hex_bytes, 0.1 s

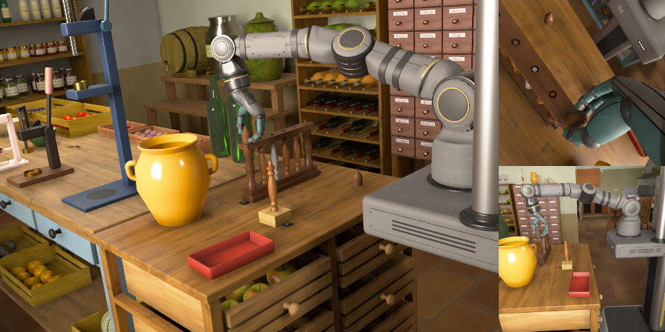R -37 330 1338, -31 92 24, 73 39 -56, 25, tips 13 20 104, 18 58 105, 3 58 105. Base. Camera 506, -3 30 95, 100 10 0

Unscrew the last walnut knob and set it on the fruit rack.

8057F98037FB8CEA27A018027E380180181D802800812800800800800
